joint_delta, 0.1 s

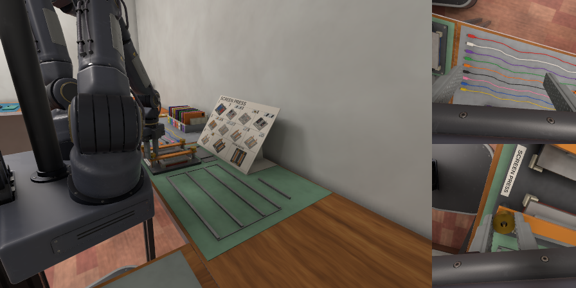R joints -75 60 -31 110 28 34 104, 292 93 69, 0 0 -100, 97 25 0, 27. L joints 15 -1 -16 85 -17 85 -32, 321 482 364, 0 0 -100, 0 100 0, 110. Torso joints 562. Base. Camera -60 -624 408, 66 66 -35, 72 -69 4

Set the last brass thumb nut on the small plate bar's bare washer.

R473517464498557517624511 B500500500
